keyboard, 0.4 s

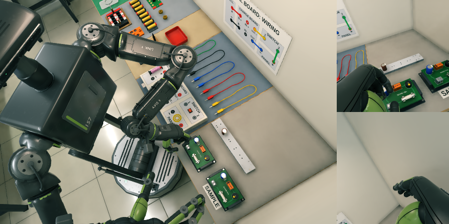R -84 471 44, 46 39 80, 89 -13 -44, 96, tips 15 -12 123, 21 106 124, 4 106 125, -13 107 122, -28 104 102. L -116 817 221, 20 91 -37, -89 1 -45, 8, tips 18 -31 106, 18 -63 108, 7 -44 75, -10 -40 66, -21 -40 60. Camera 1749, -18 89 41, 98 20 0

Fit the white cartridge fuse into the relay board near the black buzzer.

L> a1 r1 w1
